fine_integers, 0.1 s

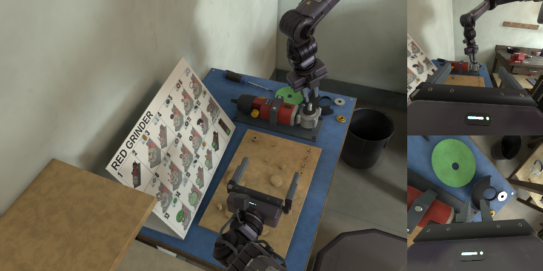R 408 -276 68, -17 -17 -97, -69 -68 24, 22. L 406 148 211, -1 -100 0, -100 1 0, 110. Base. Camera 267 609 898, 36 -55 -75, -90 -42 -12
40849,-27611,6781,26861,-11241,-1342,2203,40630,14783,21134,12017,-12103,12015,11000,0,0,0

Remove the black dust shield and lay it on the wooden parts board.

40783,-27613,7190,26856,-11237,-1348,2203,40587,14772,21154,12016,-12107,12017,11000,7,7,1
